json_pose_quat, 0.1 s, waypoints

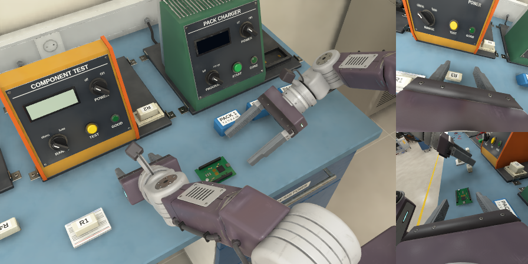R 459 25 62, 1 87 -50, 100 -1 0, 80. L 529 256 64, 76 -1 -65, -1 -100 1, 68. Camera 48 388 793, 53 -32 -78, -51 -86 0
{"right": {"position": [0.459, 0.025, 0.062], "rotation": [0.353, -0.613, -0.610, -0.357], "gripper": 0.080}, "left": {"position": [0.529, 0.256, 0.064], "rotation": [0.006, 0.908, -0.003, 0.419], "gripper": 0.068}}

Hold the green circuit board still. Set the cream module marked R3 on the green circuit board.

{"right": {"rotation": [0.351, -0.615, -0.609, -0.358]}, "left": {"position": [0.517, 0.275, 0.061], "rotation": [0.003, 0.908, -0.001, 0.419], "gripper": 0.071}}
